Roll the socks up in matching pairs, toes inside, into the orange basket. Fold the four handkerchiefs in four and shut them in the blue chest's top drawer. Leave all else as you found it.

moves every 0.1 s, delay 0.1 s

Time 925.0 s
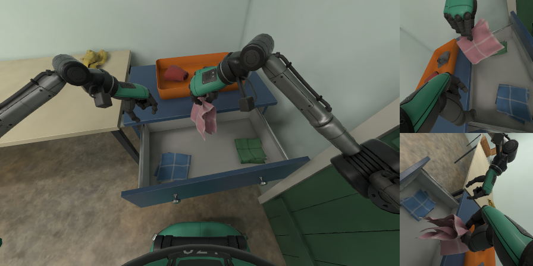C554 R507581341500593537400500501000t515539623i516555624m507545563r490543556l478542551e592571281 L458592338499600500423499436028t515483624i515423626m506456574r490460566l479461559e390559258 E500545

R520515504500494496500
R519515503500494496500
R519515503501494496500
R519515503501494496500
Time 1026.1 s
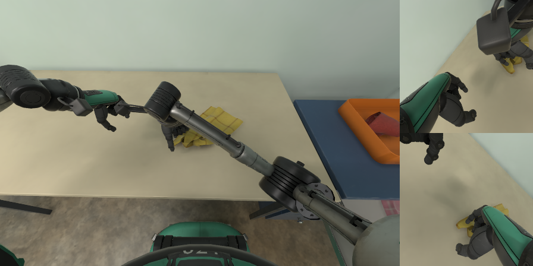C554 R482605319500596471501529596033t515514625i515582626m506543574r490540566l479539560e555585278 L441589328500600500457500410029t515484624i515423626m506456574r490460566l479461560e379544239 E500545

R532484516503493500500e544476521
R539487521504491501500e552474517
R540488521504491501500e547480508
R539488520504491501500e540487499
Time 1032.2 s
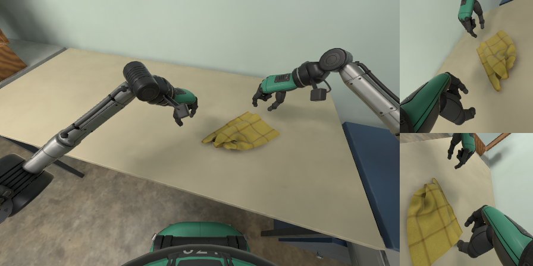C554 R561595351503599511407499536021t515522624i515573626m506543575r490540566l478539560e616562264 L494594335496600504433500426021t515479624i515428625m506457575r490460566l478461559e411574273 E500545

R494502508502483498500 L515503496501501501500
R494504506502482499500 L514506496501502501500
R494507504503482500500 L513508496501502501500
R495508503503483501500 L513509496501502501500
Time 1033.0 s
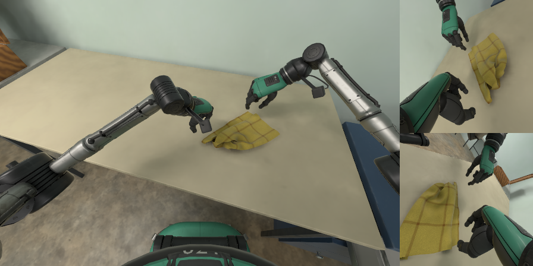C554 R556600355496598518401499484021t515522624i515573626m506543575r490540566l478539560e606564275 L505600332493600507429500429021t515479624i515428625m506457575r490460566l478461559e419577275 E500545

R494509503502483501500 L513509496501501501500
R494508503502482501500 L512509497501502501500
R495508503502482500500 L513509497501502501500
R495508504503483500500 L513509496502502501500
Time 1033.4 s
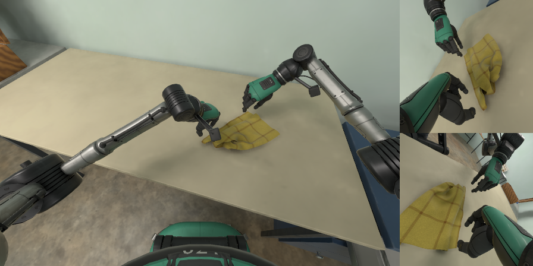C554 R554603357491598519407499462021t515522624i515573626m506543575r490540566l478539560e600564280 L510604331492599508428500431021t515479624i515428625m506457575r490460566l478461559e423579276 E500545

R495508503502484500500 L512508496
R497505502501490500500 L507505498
hold
hold
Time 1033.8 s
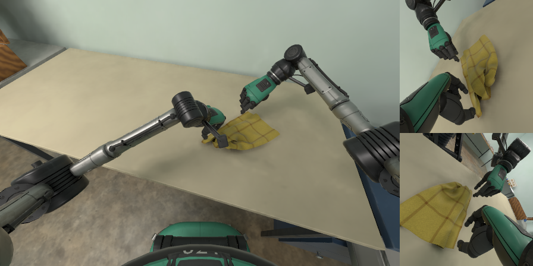C554 R552606358486597520418500443021t515522624i515573626m506543575r490540566l478539560e594563285 L515607330491599510427500432021t515479624i515428625m506457575r490460566l478461559e426581276 E500545

hold
R500500499500500500500
L500500500
R499505500 L500504500
R498509500 L500508500
R498512499 L499511501
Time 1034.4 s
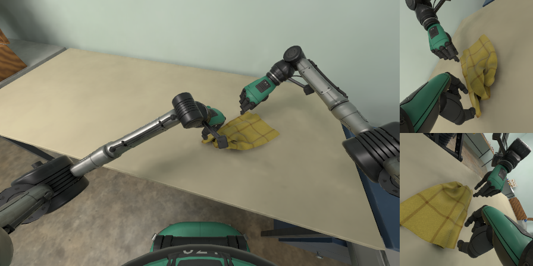C554 R552607358486597520418500443021t515522624i515573626m506543575r490540566l478539560e594563285 L515608330491599510427500432021t515479624i515428625m506457575r490460566l478461559e426581276 E500545

R498511500 L499511501
R499509500 L499509500500500501500
R499506500 L500506500
R500505500 L500504500
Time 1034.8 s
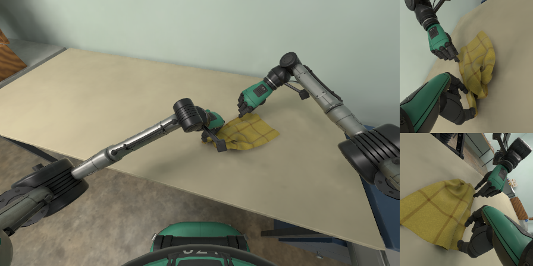C554 R551612358486597520418500443021t515522624i515573626m506543575r490540566l478539560e593564285 L514612330490599510427500432021t515479624i515428625m506457575r490460566l478461559e426582275 E500545

R500505500 L500504500
L500503500
R500501499
hold
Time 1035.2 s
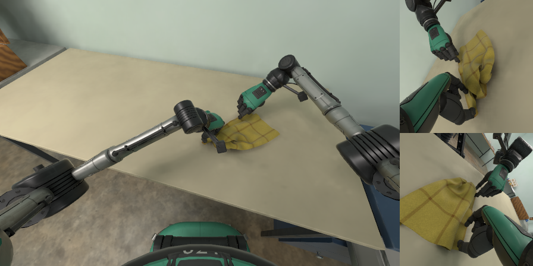C554 R551614358486597520418500443021t515522624i515573626m506543575r490540566l478539560e592565285 L515614331490599510427500432021t515479624i515428625m506457575r490460566l478461559e426582274 E500545

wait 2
R500501501 L500502499
R500503501 L500503499
R499505501 L499504500
R499505501500499499500 L499505500
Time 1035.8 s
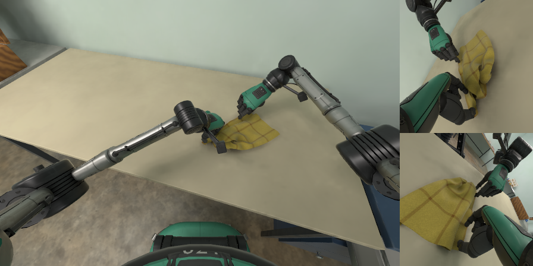C554 R551614358486597520418500443021t515522624i515573626m506543575r490540566l478539560e592565285 L515614331490599511427500432021t515479624i515428625m506457575r490460566l478461559e426582274 E500545

hold
R500505501 Li501499501
L500506500
Rt499499501
hold
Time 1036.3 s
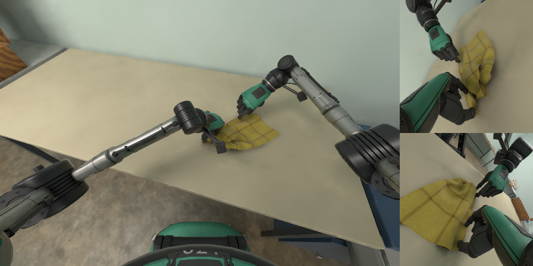C554 R551614359486597520418500442021t515521624i515572625m506543575r490540566l478539560e592565286 L515614331491599511427501432021t515479624i515429625m506457575r490460566l478461559e426583275 E500545

hold
Rt499499500
hold
Li501498500
Li500498500
hold
L500506500499501500500i500498500
hold
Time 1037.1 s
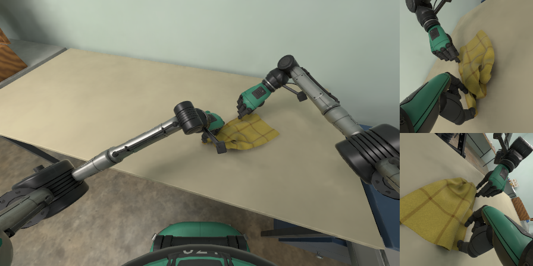C554 R551614359486597520418500442021t515522624i515572625m506543575r490540566l478539560e592565286 L515614331491599511427501432021t515479624i515428625m506457575r490460566l478461559e426583275 E500545

Lt500499500
hold
Ri501500500
Lt501496500i501502500m500500499
Lt501492499i501507499m500500497r500500498l501500498
R500505501500500500500 Lt501489498i501510498r500500497
Rt499499500 L499505501t501490498i501508499m500500497l501499497
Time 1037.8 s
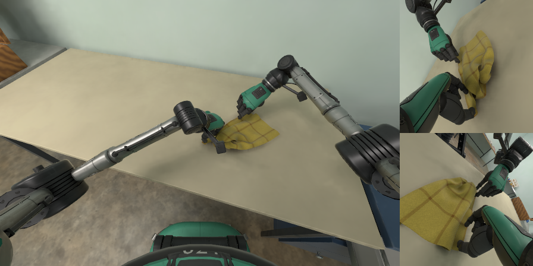C554 R551614359486597520418500442021t515521624i515572625m506543575r490540566l478539560e592565286 L515614331491599511426501432019t514478624i516431625m506457573r490460565l479461558e426583275 E500545

Rt499499500 Lt501494499i500502500m500500497r500500497
Rt500502500i500498500 Lt501495500i500502500m500500497r500500497l500500498
R500506500t500507499i500494499m500500499r500500499l501500499 L500505501t501493499i500505499m500500497r500500497l500500498
R499506499t501516496i501485496m500500497r500500497l501500497 L501506502t502490498i501509498m500500497r500500497l500500498
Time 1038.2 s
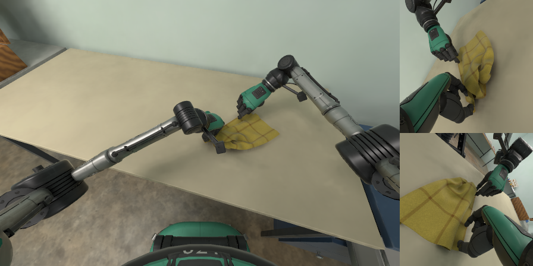C554 R551614359486597520418500442021t515522624i515572625m506543575r490540566l478539560e592565286 L515614331491599511426501432009t515470623i516436624m506457569r490460561l479460555e426583274 E500545

R498505499t503525493i503476493 L501506503t502482494i502516495m500500497l500499498
R498505500t503522493i503478493m500500497r500500497l501500497 L502505504t502482494i502515495m500500497r500499498l500499498
R498504499t502515496i502486496m500500497r500500497l501500497 L502504503t502485495i502512496m500499498l500499498
R499504499m500500497r500500497 L501504502i502511496m500499498r499499498
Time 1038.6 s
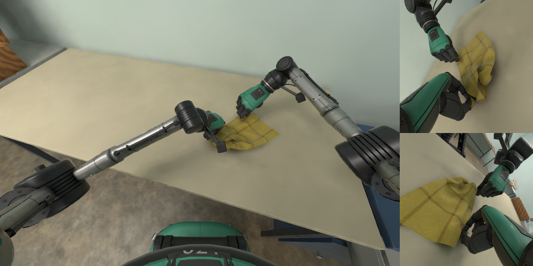C554 R550614358486597520418500442000t516540620i517556621m506543571r490540563l479539556e592565285 L516614332491599511426501432000t515460620i517446621m506456565r491459558l479459553e426583274 E500545

R499505499t501512496i502487496m500500497r500500497l500500498 L501505501t502486495i502513495l500499499
R498505499t502513495i503486495m500500497r500500497l500500498 L502505502t502485495i502514495m500499499r500499499
R498506499t502515494i503485494m500500497l500501498 L502506502t502485494
R499506499m500500497r500501498l500501498 L502506503t502484494i502514494r500498499
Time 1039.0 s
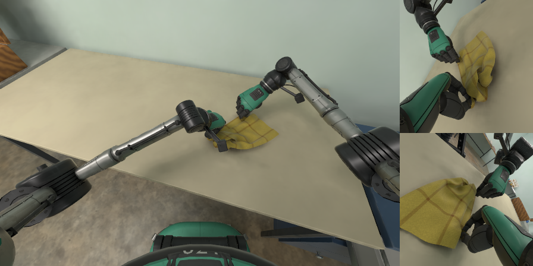C554 R549614357486597521418501442000t516540621i518554622m507543567r491540559l479539553e592566285 L516614333491599511426501432000t515457621i517449621m507455563r490458557l478458551e427583275 E500545

R499506499t501516494i501485494 L502506503t503485494i502513494
R498506499m500501498l500501499
R498506498t502517494r499501499 L502506502
R498506499t502518493i503485493m500501499l500501499 L502506501t503485494i496510496
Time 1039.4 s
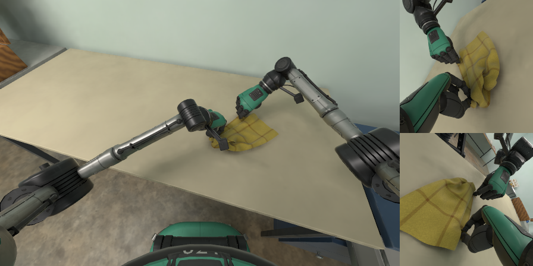C554 R548614357486597521418501442000t515540622i517553622m507544564r491541557l479541552e592566285 L517615334491599511426501432000t514454620i524454620m507455563r490457556l478458551e428582276 E500545

R498506499i503484493m500501499r499501499l500501499 Li495505498
Rr500501499 L499504501i497504499
R500500501500500500500r500502499 L500500501500500500500t503513507i495486507m500502511r500503510l501503508
Lt506510507i498489507
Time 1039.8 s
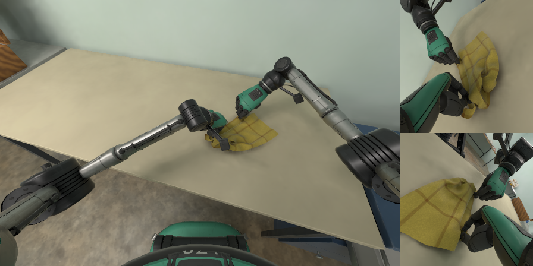C554 R548614357486597521418501442000t516540622i519553623m507545563r490542556l478542551e592566284 L518615334491599511426501432000t509448618i519458619m507455563r490457556l478458551e429583276 E500545

Rt502519492 Li498491506
Ri501483492 Lt507503503i499495503l500500502
Lt507501503i499496502
Rt502518493i501485493 Li499497501
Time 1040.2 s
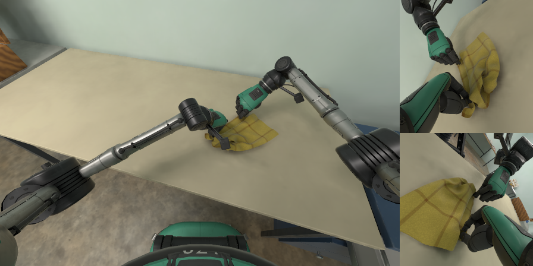C554 R548614357486597521418501443000t516540622i519553623m507545562r490543556l478542551e592566284 L518614334491599511426501432000t508453622i518456623m507457574r490460566l479461559e429582276 E500545

Rt501517494 Lt508500502i499495502
Rt501519492i500483492 Lt509490497i501506497m500500498r500500499l500500499
Rt501519492 Lt510480492i503515492m500500497r500500497l501500497
Lt510475489i504520489m500500497
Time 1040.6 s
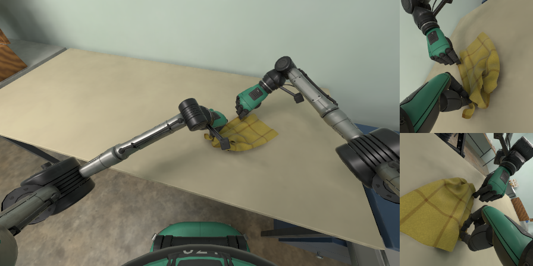C554 R548614357486597521418501442000t515541622i520553623m507545562r490543556l478542551e592566284 L518614334492599511426501432000t507452623i518456623m506455573r490460565l479461559e429582276 E500545

Rt503519492i501482492 Lt510478490m500500497r500500497l501499497
Li503516491m500500497r500500497l501500497
Li503515491m500500497r500500497l500500498
Rt504520491 Lm500500497r500500497l500500498
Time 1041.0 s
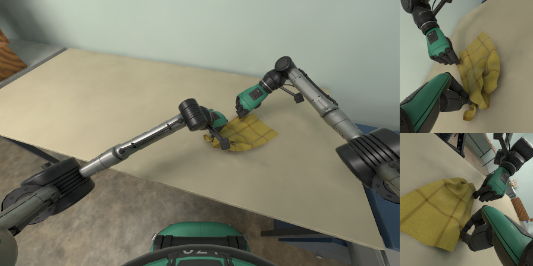C554 R548614357486597521418501442000t513540623i517553623m507545562r490543556l478542551e592566284 L518614334491599511426501432000t508448621i519460621m506454571r490460561l479461555e429582276 E500545

Li503515491m500500497r500499497l500500498
Lm500500498r500500498
Lt509487495i502509495m500501499
L499500500t508503500i499494501m500501500r500500503l500500502
L498499500t507519503i497479504m500503504r500501504l500500504
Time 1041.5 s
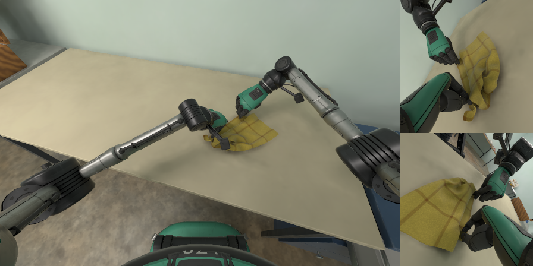C554 R548614357486597521418501442000t513540623i517553623m507545562r490543556l478542551e592566284 L518615334491599511426501432000t508448621i519460621m506453569r490460558l479461553e429582276 E500545

L498498501t507522503i496475504m500502503r500500507l500500504
L499497501499500501500i496476506m500502503r499499504
L500496501t507510503i498488504r499499503l500500502
L499495500t501505501i499495501m500501501l500500502
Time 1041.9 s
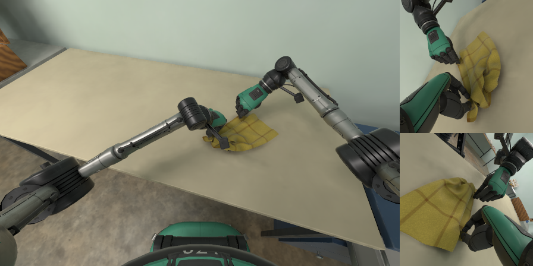C554 R548614357486597521418501442000t513540623i517553623m507545562r490543556l478542551e592566284 L517614334491599510426500432003t513466624i516440625m506455573r490460564l479461557e429582276 E500545

L497494499t501508500i500492500m500501501r500500501
L495493499t500513500i499488500l501500502
L495492499t500510500i500491500
L495492499
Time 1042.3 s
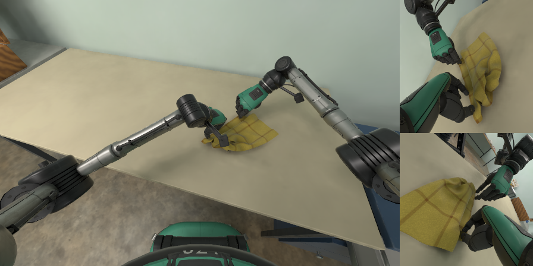C554 R548614357486597521418501442000t513540623i517553623m507545562r490543556l478542551e592566284 L516612333490599510426499432013t515473624i515433625m506457574r490460566l478461559e428581276 E500545

L496492499
L496492499
L496493499
L497495499
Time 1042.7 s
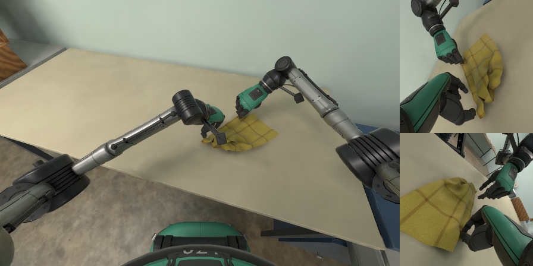C554 R548614357486597521418501442000t513540623i517553623m507545562r490543556l478542551e592566284 L514608333490599510426500432024t515481625i515426625m506457574r490460566l479461560e426581277 E500545

hold
hold
L500500500
L500500500500499500500t501497500i500501500
L499500499500494499500t501496500i500502500
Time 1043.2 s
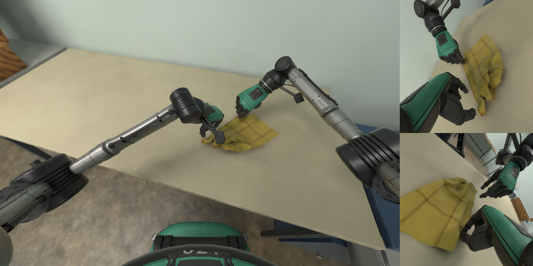C554 R548614357486597521418501442000t513540623i517553623m507545562r490543556l478542551e592566284 L513607333490599510426500432024t515481625i515426625m506457574r490460566l479461560e426580277 E500545

L498499498499487497500t501489498i501509498m500500498r500500499l500500499
L497499497498482496500t500498500i500503500m500499500r501500500
L497499497497481496500t500494499i500506499m500500499r500500499
L497499497497481496500t499504501i499498501m500500501r499500500
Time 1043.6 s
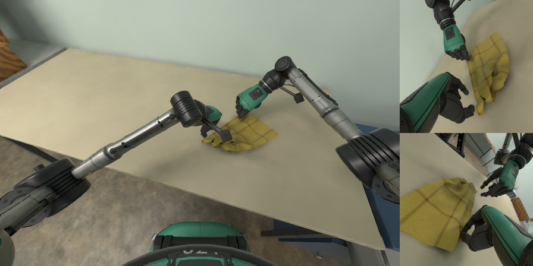C554 R548614357486597521418501442000t513540623i517553623m507545562r490543556l478542551e592566284 L512606331493600506441501419015t516474624i516431625m506456573r490460566l479461559e427582275 E500545

L496499497498481496500r500500501l500500501
L496499497498481496500r500500501
L497499496498481497500t500501500
L498501497498482498500
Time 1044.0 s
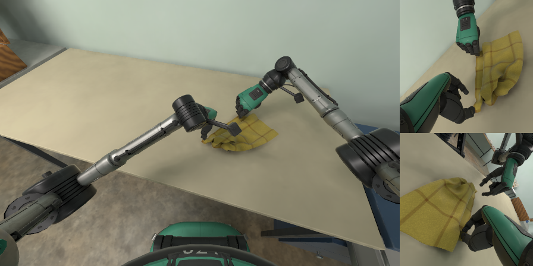C554 R548614357486597521418501442000t513540623i517553623m507545562r490543556l478542551e592566284 L511606330499600501466501406018t515477625i515430626m506457574r490460566l479461560e429586272 E500545

L499502497499483499500
L499503497500483500500
L500503498501483501500e512503501
L500503498500484501500
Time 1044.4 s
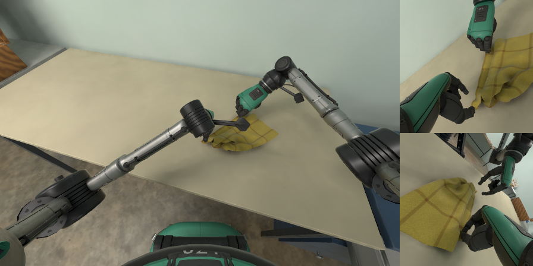C554 R548614357486597521418501442000t513540623i517553623m507545562r490543556l478542551e592566284 L510607329501600500488500401018t515476624i515430626m506457574r490460566l479461560e434588271 E500545

L500502498500484500500
L499503497500484500500
L499503497500484501500
L500502498500488501500
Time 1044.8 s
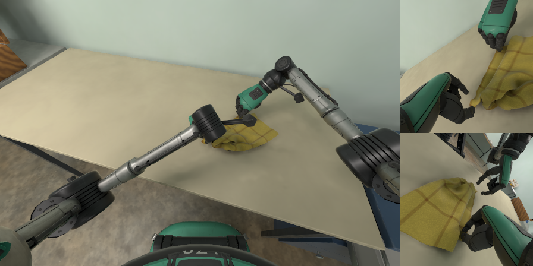C554 R548614357486597521418501442000t513540623i517553623m507545562r490543556l478542551e592566284 L510608327500600500515500401018t515476624i515430626m506457574r490460566l479461560e439590270 E500545

hold
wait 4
L500500501
hold
hold
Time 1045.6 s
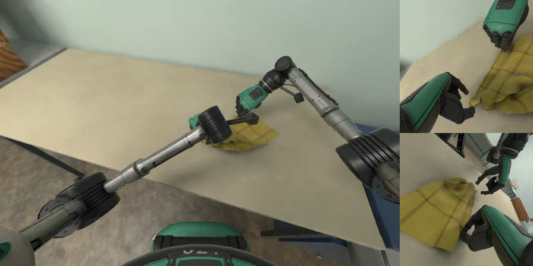C554 R548614357486597521418501442000t513540623i517553623m507545562r490543556l478542551e592566284 L510608327500600500522500403018t515476624i515430626m506457574r490460566l479461560e442590270 E500545

L501503500
L503506500
L504507500
L503507500
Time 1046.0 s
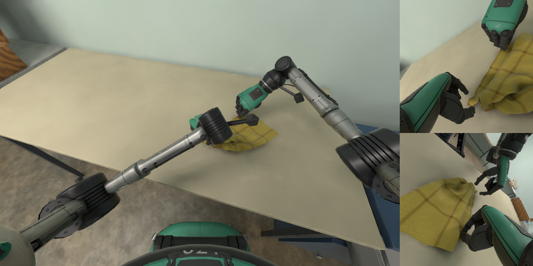C554 R548614357486597521418501442000t513540623i517553623m507545562r490543556l478542551e592566284 L511610327500600500522500403018t515476624i515430626m506457574r490460566l479461560e443591270 E500545

L501507500
L500506500
L500505500
L500505500
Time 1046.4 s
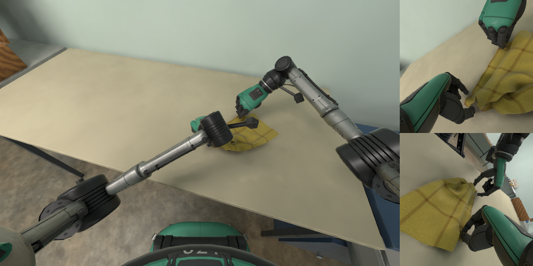C554 R548614357486597521418501442000t513540623i517553623m507545562r490543556l478542551e592566284 L511613327500600500522500403018t515476624i515430626m506457574r490460566l479461560e443591269 E500545

hold
L500501500
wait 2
Lt500498500i500503500
L500501500t501491498i501509498m500500499r500500498l500500498
Lt500497499i500503499m500499500r500500499l501500500
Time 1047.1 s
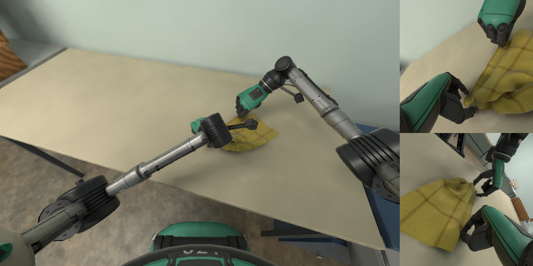C554 R548614357486597521418501442000t513540623i517553623m507545562r490543556l478542551e592566284 L511614327500600500522500403017t515476624i515430626m506457574r490460566l479461560e443591269 E500545

L500501500t501491498i501508498m500500499r500500499l501500499
Lt501488497i502512497m500500497r500500497l501500497
L500501500t501483495i502517495
Lt501486496i502513496m500500497r500500497
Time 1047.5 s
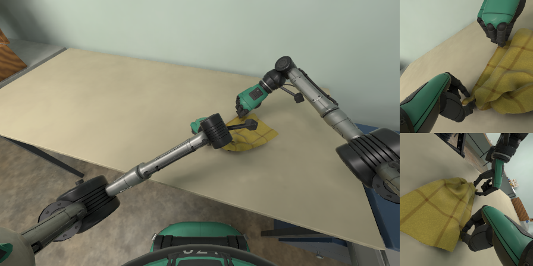C554 R548614357486597521418501442000t513540623i517553623m507545562r490543556l478542551e592566284 L511614327500600500522500403001t516465622i517441623m506457572r490460564l479461558e443591269 E500545

Lt501492498i501507498m500500497r500500497l500500498
L500501501t500496499i500504499m500500497l500500498
Lt500498500i500502500m500500497r500500497l500499498
Lt500500501i500500501m500500497r500499497l501499498
